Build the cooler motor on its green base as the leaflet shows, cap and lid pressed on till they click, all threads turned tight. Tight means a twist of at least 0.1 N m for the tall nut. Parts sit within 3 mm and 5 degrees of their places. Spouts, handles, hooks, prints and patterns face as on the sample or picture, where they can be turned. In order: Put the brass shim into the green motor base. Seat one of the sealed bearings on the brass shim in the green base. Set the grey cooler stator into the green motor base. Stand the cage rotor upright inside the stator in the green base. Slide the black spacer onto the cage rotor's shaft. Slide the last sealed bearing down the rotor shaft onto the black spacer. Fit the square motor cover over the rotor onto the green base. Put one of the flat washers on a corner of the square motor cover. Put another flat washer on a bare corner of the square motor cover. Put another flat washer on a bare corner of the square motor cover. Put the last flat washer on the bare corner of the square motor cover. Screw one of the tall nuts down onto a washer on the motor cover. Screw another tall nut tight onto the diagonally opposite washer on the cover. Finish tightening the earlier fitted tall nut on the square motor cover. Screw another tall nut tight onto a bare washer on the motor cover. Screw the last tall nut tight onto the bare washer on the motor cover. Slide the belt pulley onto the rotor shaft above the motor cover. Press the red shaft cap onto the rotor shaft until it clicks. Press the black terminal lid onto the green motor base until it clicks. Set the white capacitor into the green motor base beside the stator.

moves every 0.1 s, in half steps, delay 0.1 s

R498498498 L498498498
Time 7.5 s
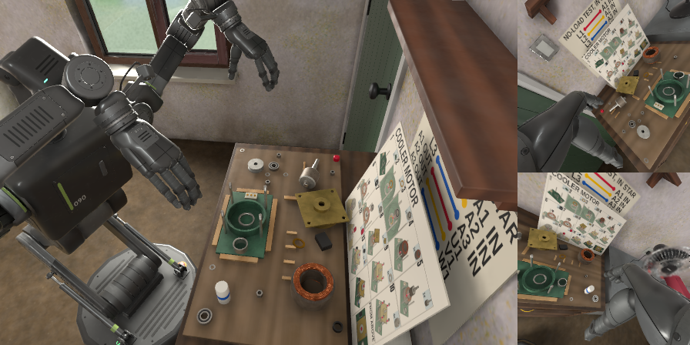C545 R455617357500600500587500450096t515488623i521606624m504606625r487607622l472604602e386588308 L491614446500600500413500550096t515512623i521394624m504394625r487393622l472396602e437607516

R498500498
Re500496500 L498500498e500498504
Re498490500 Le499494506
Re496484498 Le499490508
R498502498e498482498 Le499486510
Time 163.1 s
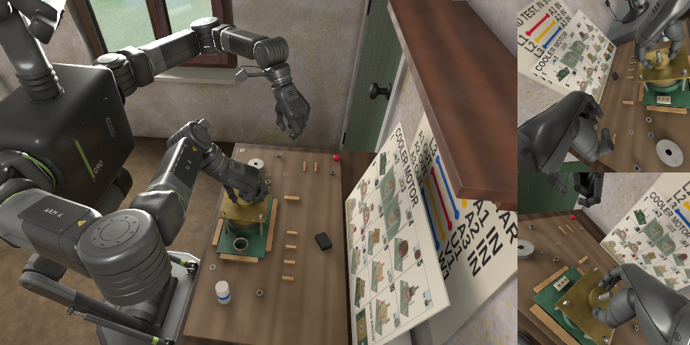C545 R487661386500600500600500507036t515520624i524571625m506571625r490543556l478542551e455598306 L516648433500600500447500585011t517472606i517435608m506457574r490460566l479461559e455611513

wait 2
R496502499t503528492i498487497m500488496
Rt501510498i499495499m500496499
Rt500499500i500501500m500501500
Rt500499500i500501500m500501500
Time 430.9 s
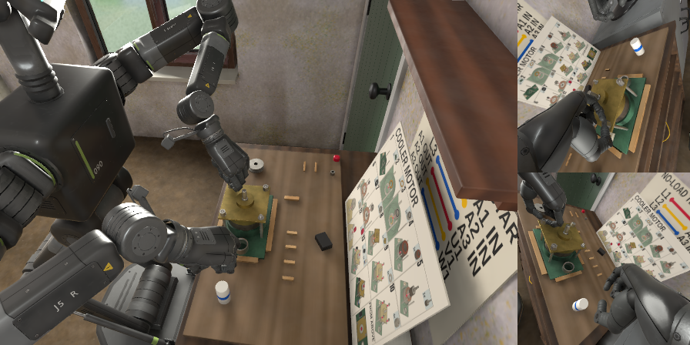C545 R475648333500600500589500546009t517530606i518565608m506543574r490540566l479539559e400600264 L478664399509599508433500574002t517467606i519443608m507456571r490459563l479461557e469585486

Lm500500497
L499500502500510500500m500500497r500500497l500500498
L499500502500528500500
L499500502500544500500m500500497r500499497l500500498e484494527
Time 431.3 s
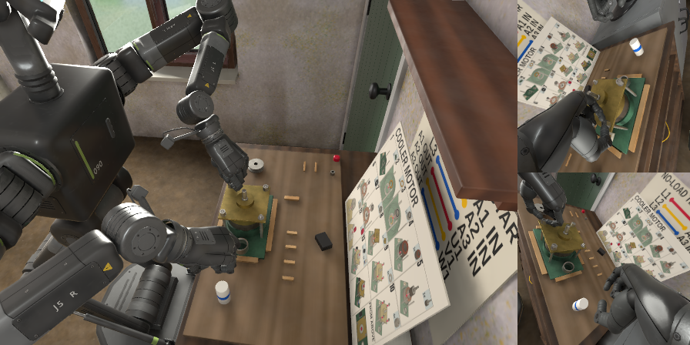C545 R475648333500600500589500546009t517530606i518565608m506543574r490540566l479539559e400600264 L477664399509599508433500574002t517466607i519443608m507456568r490460560l480461555e469585486

L499500502500552500500
L499500502500542500500m500500497l500499498
Lm500499498r499499498
hold
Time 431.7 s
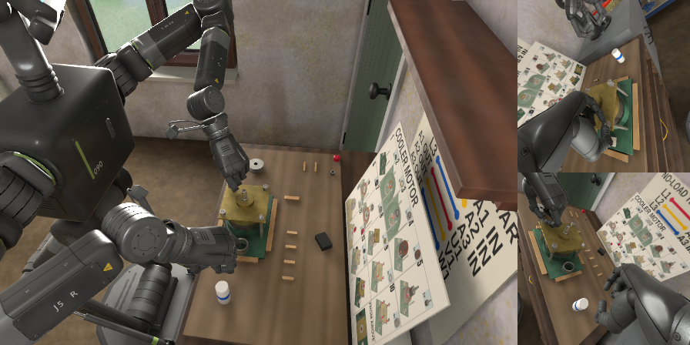C545 R475648333500600500589500546009t517530606i518565608m506543574r490540566l479539559e400600264 L478664399511599505459500591002t518466607i518442609m507456565r491459557l479460552e466583491

hold
L498502501500522500500i506524480r500499499l500499500
L498502501500540500500
L498502501500550500500e496504513
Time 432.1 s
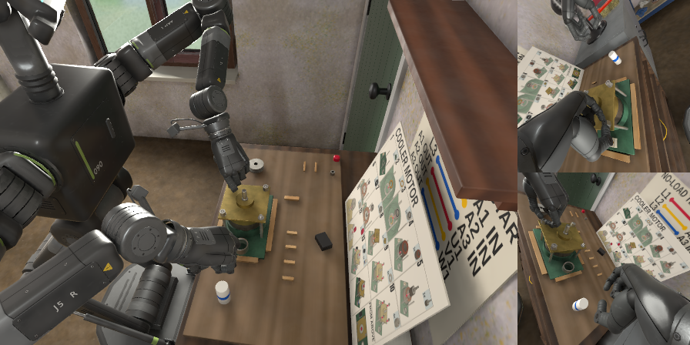C545 R475648333500600500589500546009t517530606i518565608m506543574r490540566l479539559e400600264 L478663399511599505465500594003t519466607i518442609m507455563r490458556l478459551e465582491

L498502499500548500500e504528516
L498502501500534500500
hold
L496502501500504500500
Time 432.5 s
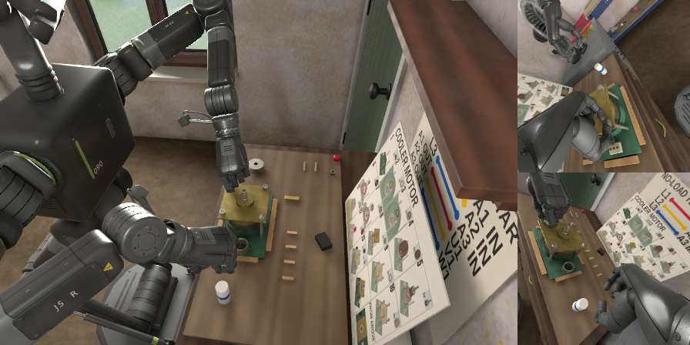C545 R475648333500600500589500546009t517530606i518565608m506543574r490540566l479539559e400600264 L478663399512599501494500600003t522466607i518442609m507455563r490457556l478459551e465585494

hold
hold
L496502501500516500500
L496502501500530500500
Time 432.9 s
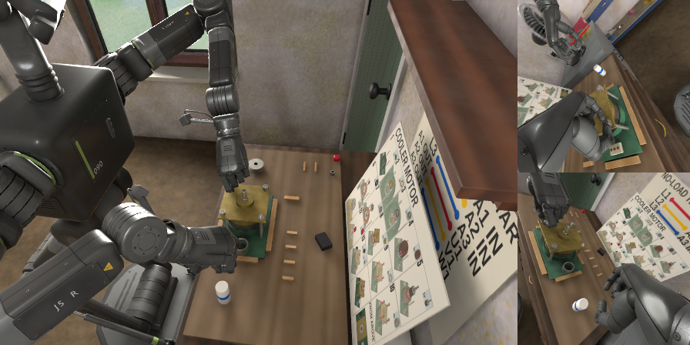C545 R475648333500600500589500546009t517530606i518565608m506543574r490540566l479539559e400600264 L478663398513599500496500600003t522466607i518442609m507455563r490457556l478459551e465585494

L496502501499526502500
hold
Lt497476482i506524478
hold
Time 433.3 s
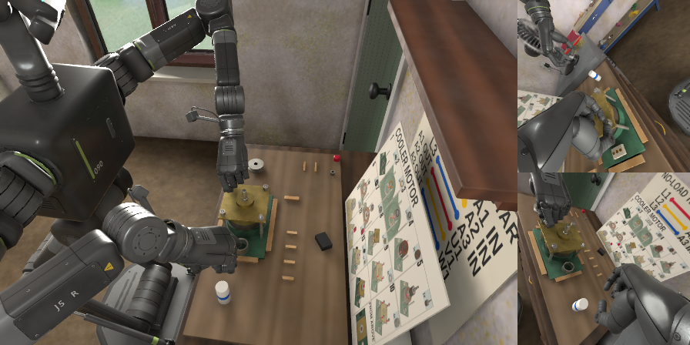C545 R475648333500600500589500546009t517530606i518565608m506543574r490540566l479539559e400600264 L478663398512599498509501600003t523466607i518442609m507455563r490457556l478459551e465588495

hold
Lt498487493i503514491
Lt501500500i500501500
Lt500501500i500499500
Lt501502500i500498500
Lt500503500i500498500
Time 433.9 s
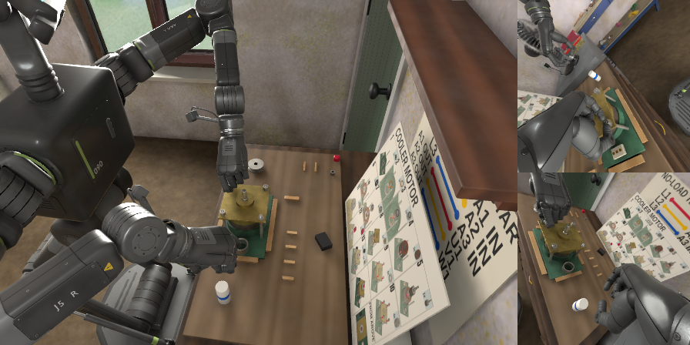C545 R475648333500600500589500546009t517530606i518565608m506543574r490540566l479539559e400600264 L478663398512599498510501600004t522467607i518442609m507455563r490457556l478459551e465588495

Lt501504500i500497500
Lt498505500i499494499m500501504r500500503l500501501
Lt496502500i499496499m500502507r500501504l501502505
Lt496499500m500502508r500502507l500501504
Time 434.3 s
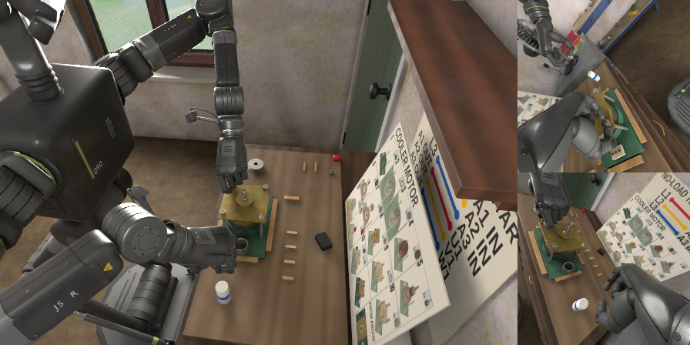C545 R475648333500600500589500546009t517530606i518565608m506543574r490540566l479539559e400600264 L478664398512599498510500600008t523470607i518439609m507455563r490457556l478459551e466588495

Lt497498500i500500499m500500506r500501504l500501503
L498492501m500499504r500499504l500500502
L498482501r500500502
L499472502m500500502r500500502l501500502
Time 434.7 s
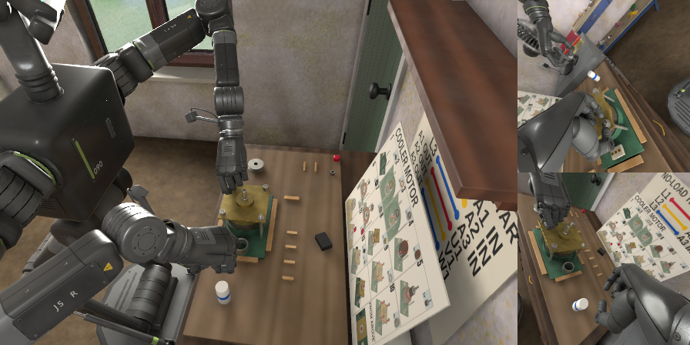C545 R475648333500600500589500546009t517530606i518565608m506543574r490540566l479539559e400600264 L478664398512599499510500600010t518471607i518435608m507457572r490459562l478460556e466588495

L499468502
L499474502r500500502l500500502
L498486501r500501501l500500502
Lr500501501
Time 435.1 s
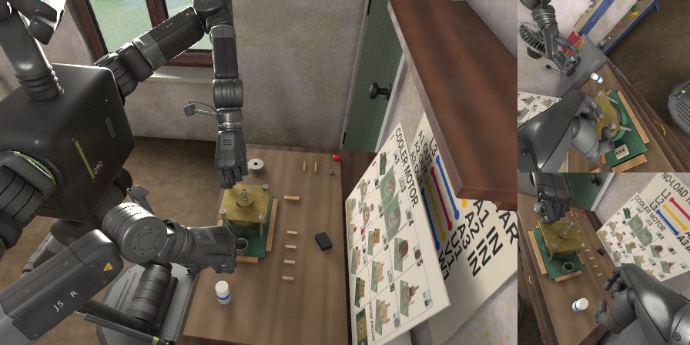C545 R475648333500600500589500546009t517530606i518565608m506543574r490540566l479539559e400600264 L478658398512599499510500600009t518470607i518435608m507457574r490459565l479460558e464587496

L499498502r500501501
hold
R498496499 L501496502
R497488491 L511480505
R495480474 L526466512500496500500
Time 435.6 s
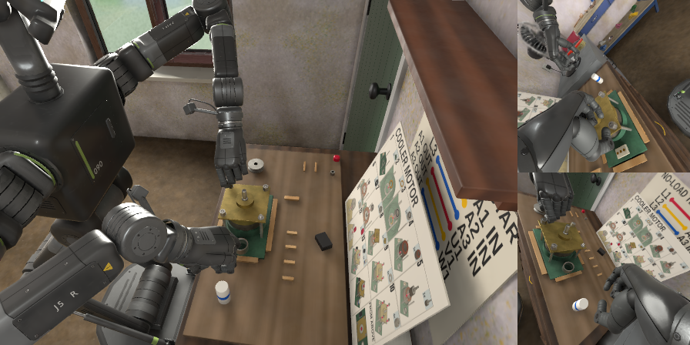C545 R475648333500600500589500546009t517530606i518565608m506543574r490540566l479539559e400600264 L478658398512599499510500600009t518470607i518435608m507457574r490460566l478461559e464587496

R492482450 L555478527500490500500e489500516
R489492430 L582504539500486500500
R489506438 L599522546500484500500
R493518460 L601528546500484500500
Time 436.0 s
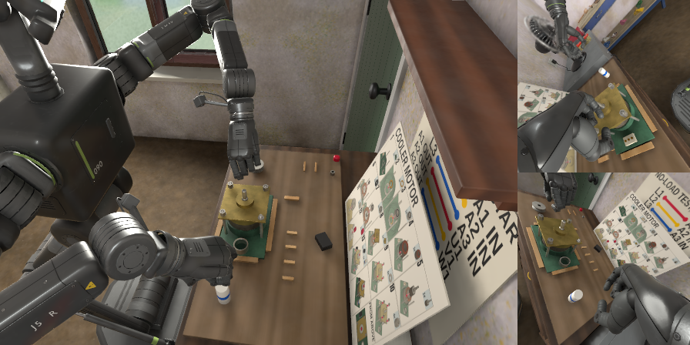C545 R474646323500600500589500545009t517530606i518565608m506543574r490540566l479539559e392603262 L488655403512599499504500600009t518470607i518435608m507457574r490460566l478460559e463588499

R497516482 L603528547501484498500e508530502
L603530547501484498500e509526498
L603528547501484498500e512528493
L601528546500484500500e516532488
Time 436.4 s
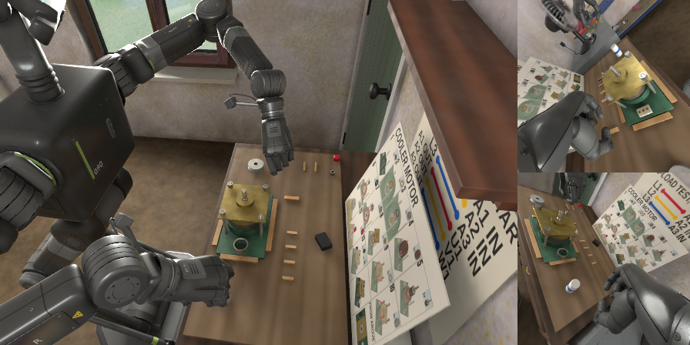C545 R473648318500600500589500545009t517530606i518565608m506543574r490540566l479539559e388606262 L508660412512599501493500600009t518470607i518435608m507457574r490460566l478460559e464595500

L602526544500484500500e518532480
L601528546501484498500e522530475
L601528546501484498500
L597530545501484498500
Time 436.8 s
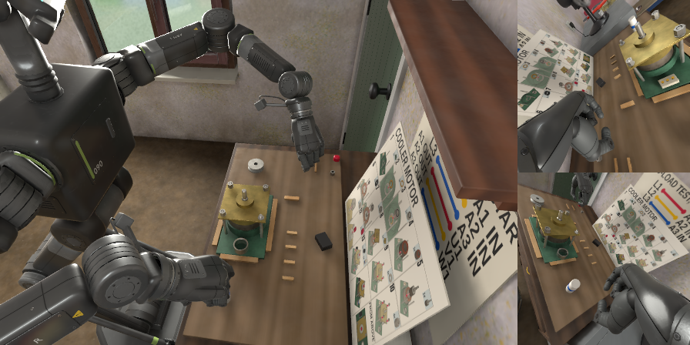C545 R473648318500600500589500545009t517530606i518565608m506543574r490540566l479539559e388606262 L529666421511599502482500598009t518470607i518435608m507457574r490460566l478460559e468601496

L592532542501486498500
L583536537501488498500
L555542527501492498500
L527540514501494498500
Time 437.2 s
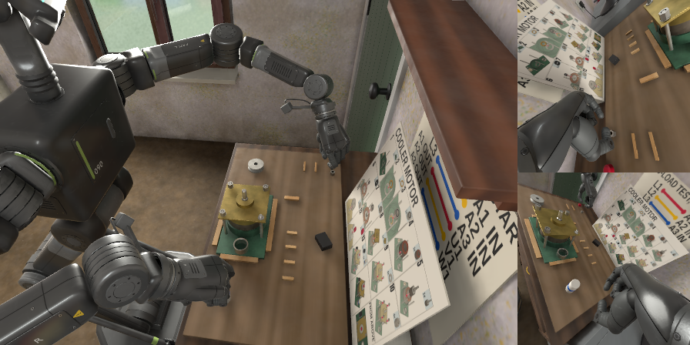C545 R473648318500600500589500545009t517530606i518565608m506543574r490540566l479539559e388606262 L548673429511599503473500596009t518470607i518435608m507457574r490460566l478460559e473610489

L507528506
L501512502e502502494
hold
hold
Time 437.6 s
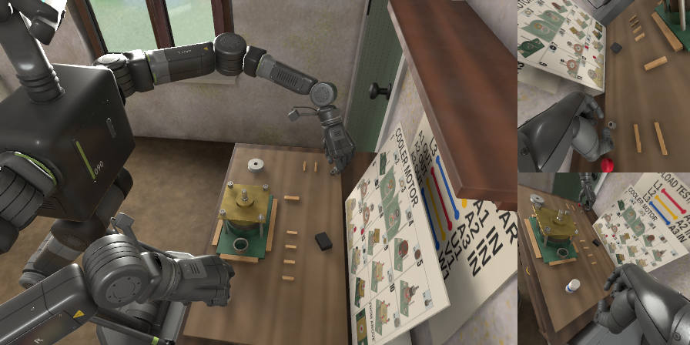C545 R473648318500600500589500545009t517530606i518565608m506543574r490540566l479539559e388606262 L552679431511599504471500596009t518470607i518435608m507457574r490460566l478460559e474614486

hold
L498500501
hold
hold
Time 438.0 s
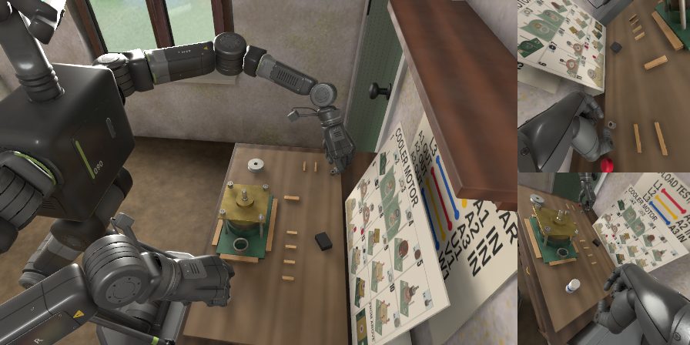C545 R473649318500600500589500545009t517530606i518565608m506543574r490540566l479539559e388606262 L552680431512599504471500596009t518470607i518435608m507457574r490460566l478460559e474614486

hold
L500510500500498500500
L500524500500494500500
L498534499
L498530499
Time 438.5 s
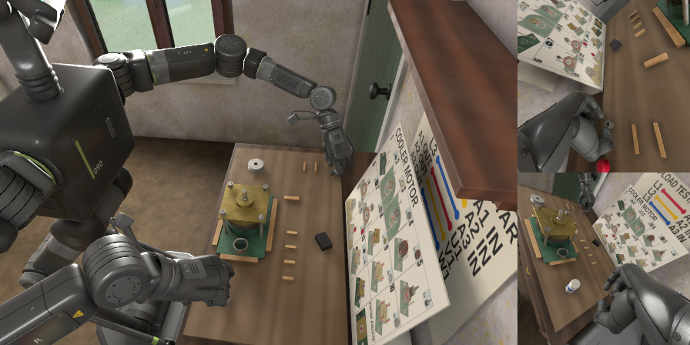C545 R473648318500600500589500545009t517530606i518565608m506543574r490540566l479539559e388606262 L552683431511599504468500595009t518470607i518435608m507457574r490460566l478460559e474615485

L498516501
hold
L499498502
hold
hold
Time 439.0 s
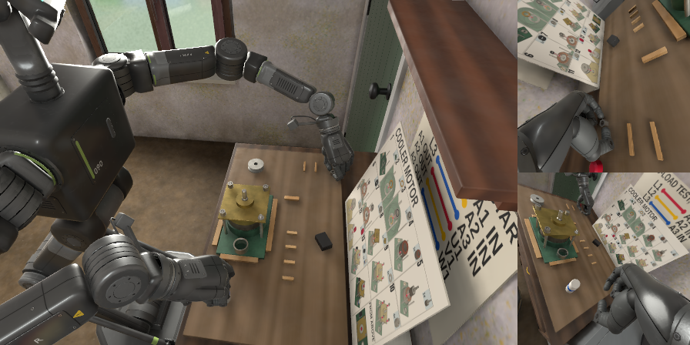C545 R473648318500600500589500545009t517530606i518565608m506543574r490540566l479539559e388606262 L552687431512599504468500595009t518470607i518435608m507457574r490460566l478460559e474617485

Lt500495500i501505500
hold
hold
Li500505500
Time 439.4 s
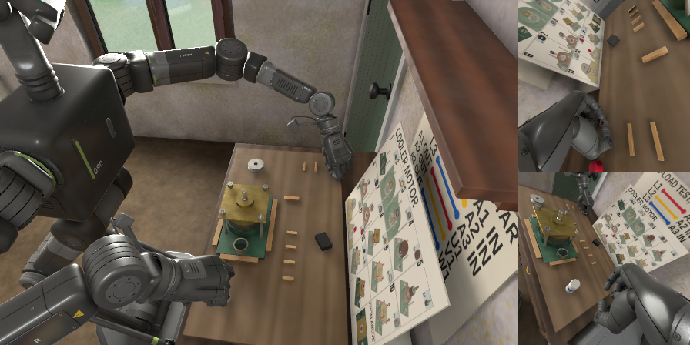C545 R473648318500600500589500545009t517530606i518565608m506543574r490540566l479539559e388606262 L552687430512599504468500595003t518466607i518439608m507457574r490460566l478460559e474617485

Lt500502499i500501499
Lt500499498i501504498m500500498r500500498l500500499
Lt500495496i501505496m500500497r500500497l501500497
Lt500494497i501506497m500500497
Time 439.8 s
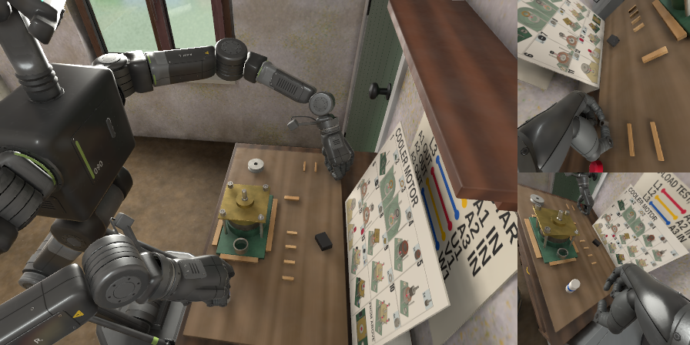C545 R473648318500600500589500545009t517530606i518565608m506543574r490540566l479539559e388606262 L552687430512599504468500595003t518467606i519441607m507457573r490460565l478460559e474617485

Lt501493497i501507497m500500497r500500497
Lm500500497r500500497l501500498
L498494501m500500497l500500498
L498488501t500493497m500500497r500500497l500500498
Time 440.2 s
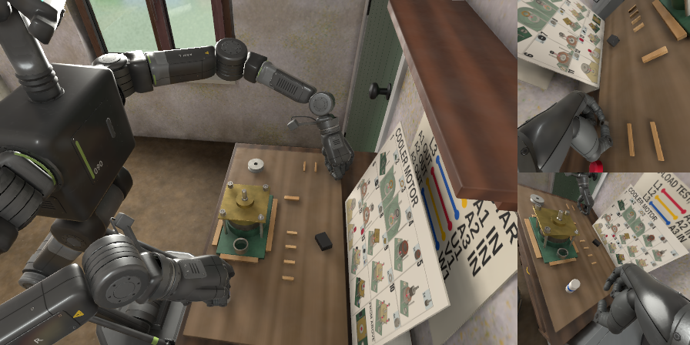C545 R473648318500600500589500545009t517530606i518565608m506543574r490540566l479539559e388606262 L552687430512599504468500595002t518466606i518442607m507457569r490460562l479460556e474617485

L498478501m500500497r500500497l500500498
L499468502
L499468502m500500497r500499498l500499498
hold
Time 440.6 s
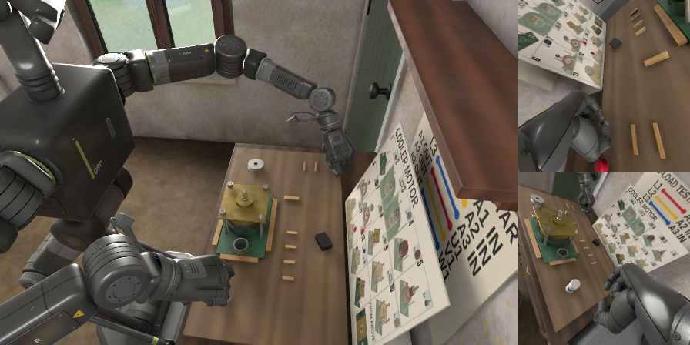C545 R473648318500600500589500545009t517530606i518565608m506543574r490540566l479539559e388606262 L552682431512599504468500595002t518466606i518442608m507457566r491460559l479460553e474616485

hold
Lm500499498r499499498l500499499
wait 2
Lm500499500r500498499l500499499
L496490499500496500500
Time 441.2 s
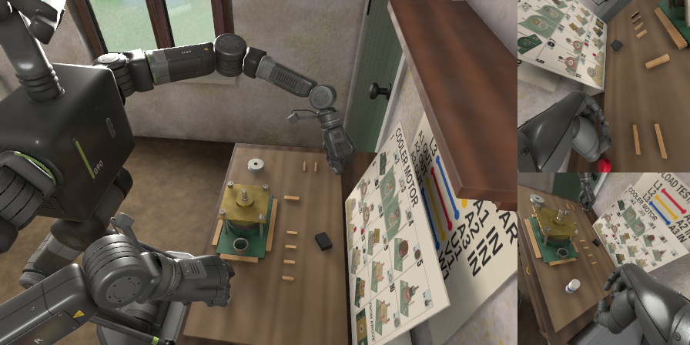C545 R473648318500600500589500545009t517530606i518565608m506543574r490540566l479539559e388606262 L552681431511599504468500595003t518466606i518442608m507456563r490459556l478459551e474615486

L494476498498486499500e497470510
L490464491500476500500e492452514
L480458482500466500500e489438516
L468462468500462500500e490428507
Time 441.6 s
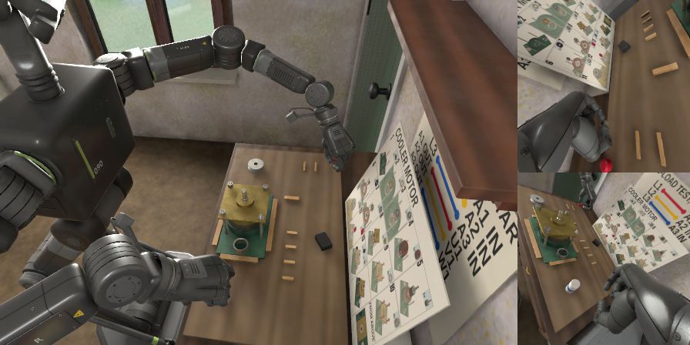C545 R473648318500600500589500545009t517530606i518565608m506543574r490540566l479539559e388606262 L551677429511599505458500591003t518466606i518442608m507455563r490457556l478458551e473609487

L458468458500458500500e488422497
L451476452500458500500e491428487
L448478449500458500500e496440478
L450478450499458502500e498458479
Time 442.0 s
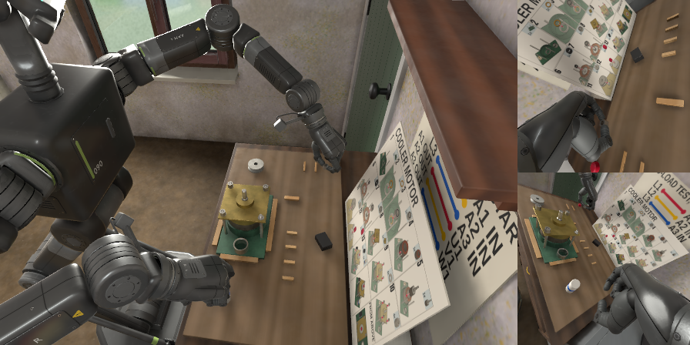C545 R473648318500600500589500545009t517530606i518565608m506543574r490540566l479539559e388606262 L544672422510599508437500578003t518466606i518442608m507455563r490457556l478458551e472595487

L450478450499458502500e501478482
L452476450498458499500e504486480
L452476450499458498500
L452476450500456500500
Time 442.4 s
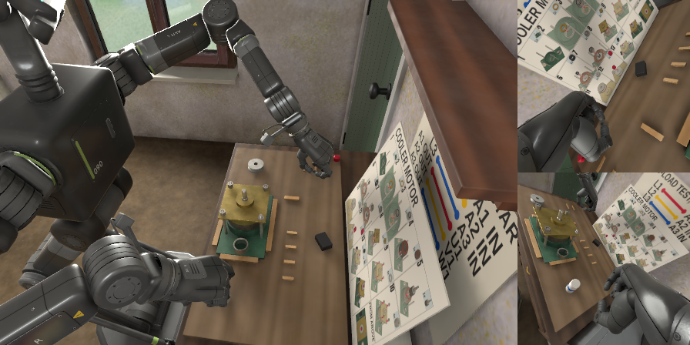C545 R473649318500600500589500546009t517530606i518565608m506543574r490540566l479539559e388606262 L533667411507599510416500554003t518466606i518442608m507455563r490457556l478458551e472589483

L450478450500456500500
L451478452500458500500
L450476450500458500500
L450478452499458502500e504474428
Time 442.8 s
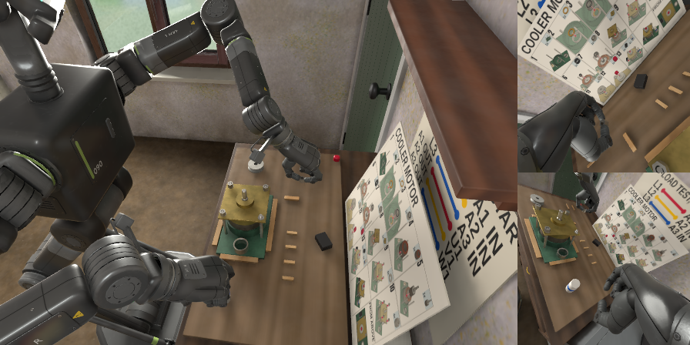C545 R473649318500600500589500545009t517530606i518565608m506543574r490540566l479539559e388606262 L523663401504599512404500528003t518466606i518442608m507455563r490457556l478458551e473585473

L450478452500458500500e502474423
L451478452500460500500e503488426
L451478452500458500500e506504431
L450480452499458502500e506512431
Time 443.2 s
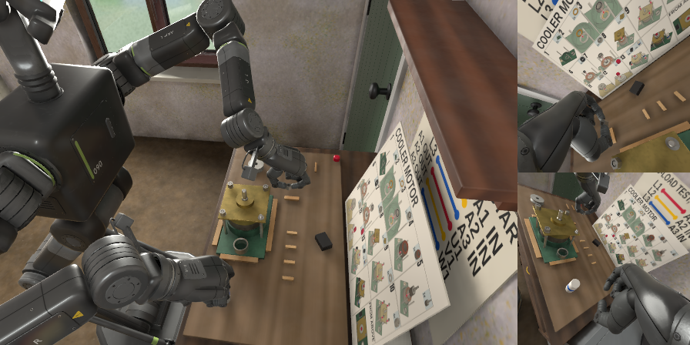C545 R473648318500600500589500545009t517530606i518565608m506543574r490540566l479539559e388605262 L513659391500599512400500500003t518466606i518442608m507455563r490457556l478458551e474580459

L451478452500458500500e499504425
L451478452500460500500e492496421
L451478452500460500500e486492419
L455484455500460500500e488504426
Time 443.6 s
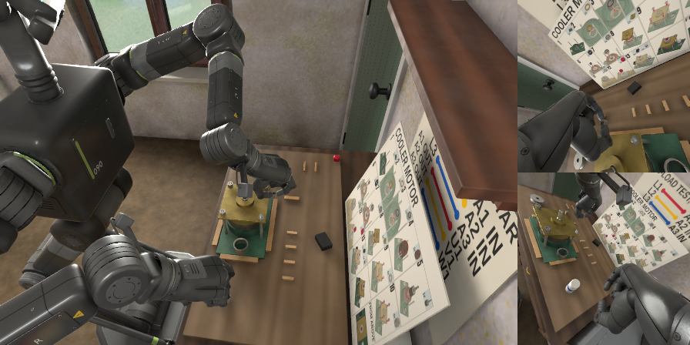C545 R473648318500600500589500546009t517530606i518565608m506543574r490540566l479539559e388606262 L504655381496599512404500471003t518466606i518442608m507455563r490457556l478458551e474581445

L461494463500462500500e497526441
L472510475500466500500e505546454
L485524487500470500500e509552469
L495526496500478500500e510550480
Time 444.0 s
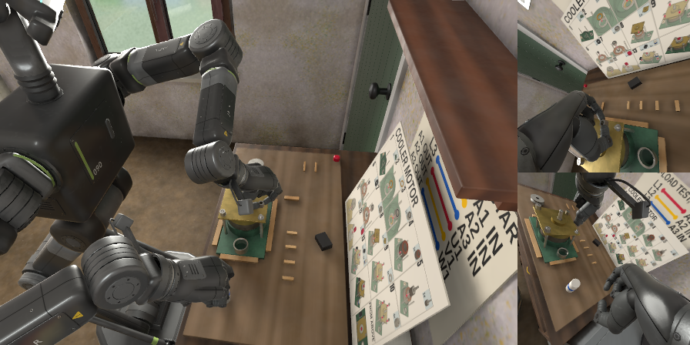C545 R473649318500600500589500545009t517530606i518565608m506543574r490540566l479539559e388606262 L497654374494599511413500450003t518466606i518442608m507455563r490457556l478458551e473585433

L498518501500486500500e507536490
L498508501e506530493
L498502501500498500500e505522497
L498500501500498500500e504518499
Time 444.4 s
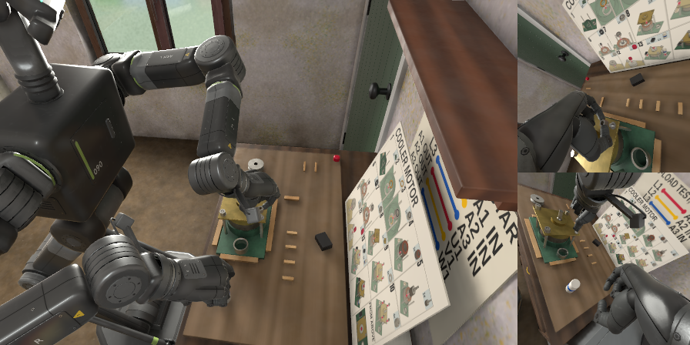C545 R473649318500600500589500546009t517530606i518565608m506543574r490540566l479539559e388605262 L496659373493599510420500440003t518466606i518442608m507455563r490457556l478458551e475593430

Le502512501
L499500502e504520501
Lt501494498i501508496e504522499
hold
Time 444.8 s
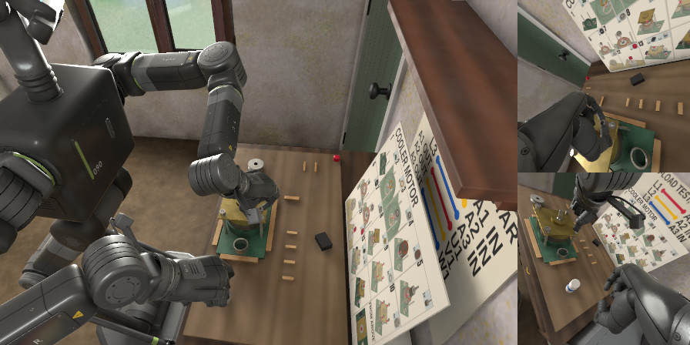C545 R473648318500600500589500545009t517530606i518565608m506543574r490540566l479539559e388605262 L496659373493599510420500440003t518466606i518442608m507455563r490457556l478458551e476597431

hold
hold
hold
L498508506
L498516506
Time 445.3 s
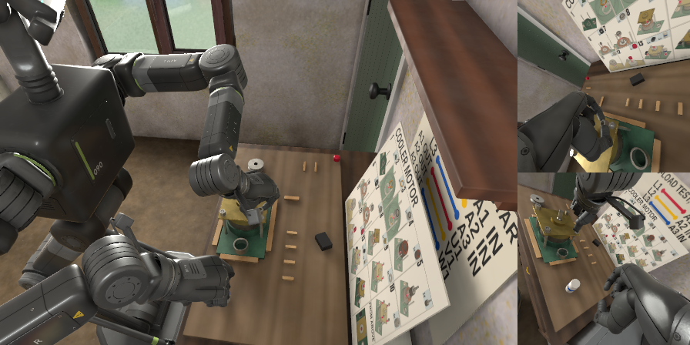C545 R473648318500600500589500546009t517530606i518565608m506543574r490540566l479539559e388606262 L496659373493599510420500440003t518466606i518442608m507455563r490457556l478458551e476598431

L498520506
L499516504
hold
hold
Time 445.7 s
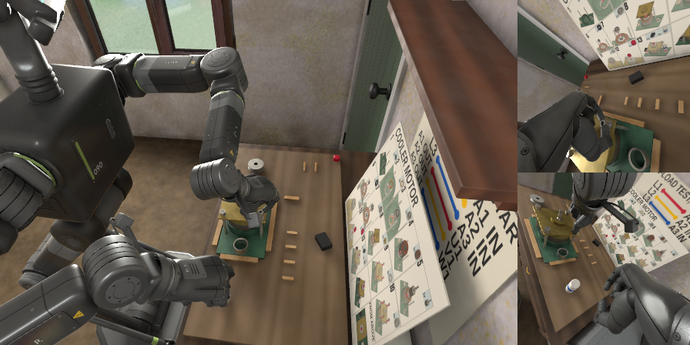C545 R473648318500600500589500545009t517530606i518565608m506543574r490540566l479539559e388606262 L496662373493599510420500440003t518467606i518442608m507455563r490457556l478458551e477600431

hold
L498502501
L498504501e502518501
Le502518501
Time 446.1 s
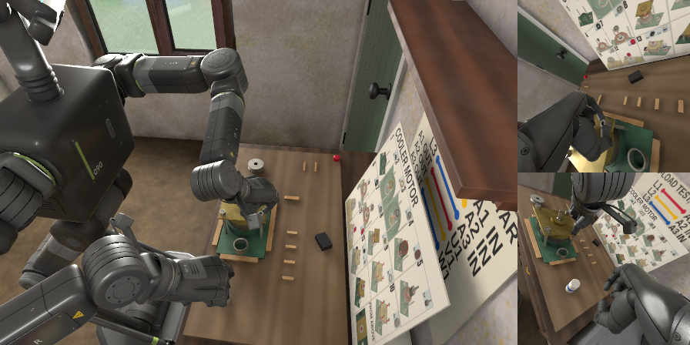C545 R473648318500600500589500545009t517530606i518565608m506543574r490540566l479539559e388606262 L496663373493599510420500440003t519467606i518442607m507455563r490457556l478458551e477601431

hold
hold
hold
L499502502500526500500
L499502502499556502500
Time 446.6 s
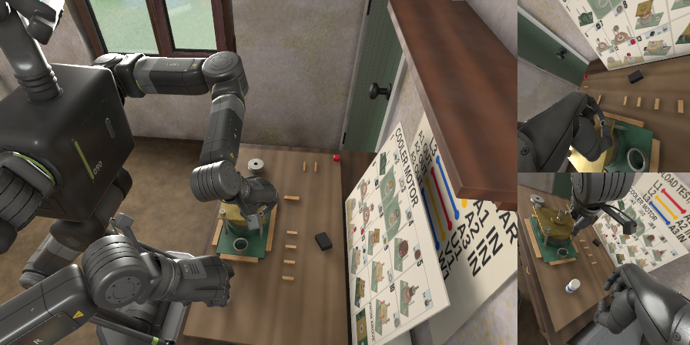C545 R473649318500600500589500546009t517530606i518565608m506543574r490540566l479539559e388605262 L496663373493599510420501440003t519467606i518442607m507455563r490457556l478458551e477603431

L499500502498586501500
L499500502498602501500
L499500502500610500500e512506593
L498500501500614500500
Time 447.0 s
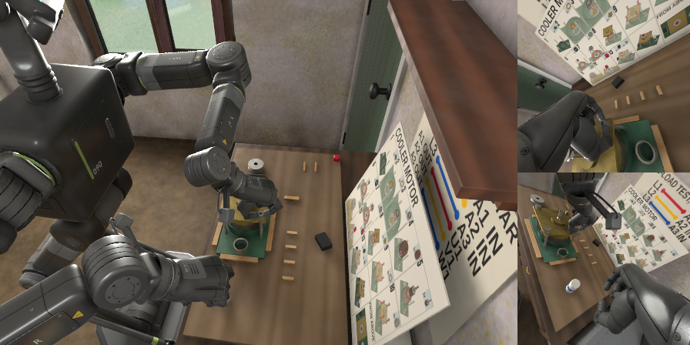C545 R473648318500600500589500546009t517530606i518565608m506543574r490540566l479539559e388605262 L497663373498599512401500486003t519467606i518442607m507455563r490457556l478458551e479601442

L498500501500616500500e502508601
L498500501498612499500
L496500501498608499500
L495500503498602499500e490504568
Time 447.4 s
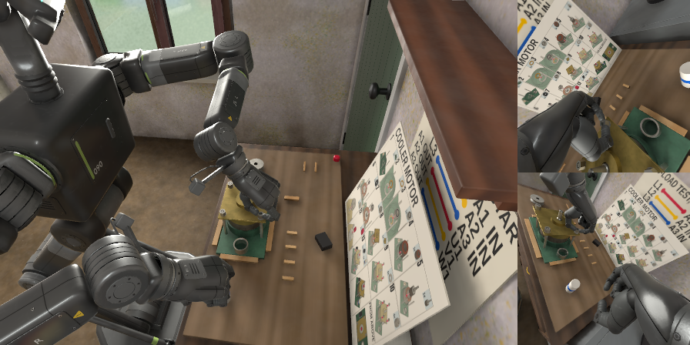C545 R473649318500600500589500545009t517530606i518565608m506543574r490540566l479539559e388606262 L497663373507599510419499559003t519466606i518442607m507455563r490457556l478458551e480602461

L495500503500596500500
L495500503500586500500
L497500503498582501500
L497500503498580501500
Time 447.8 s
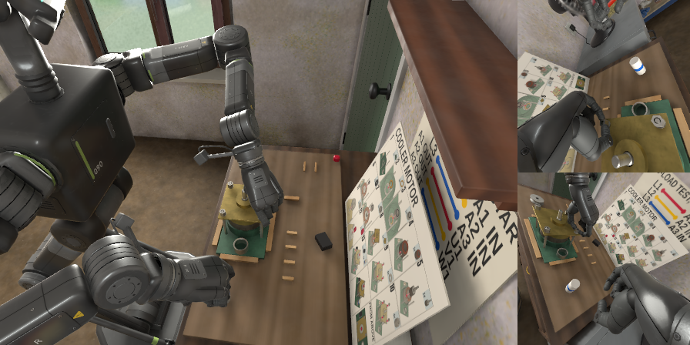C545 R473649318500600500589500545009t517530606i518565608m506543574r490540566l479539559e388606262 L497663372512599504472499596003t519466606i518441608m507455563r490457556l478458551e478603471

L497500503500582500500e505558491
L495500503500584500500
L495500503499592502500
L495500503499602502500
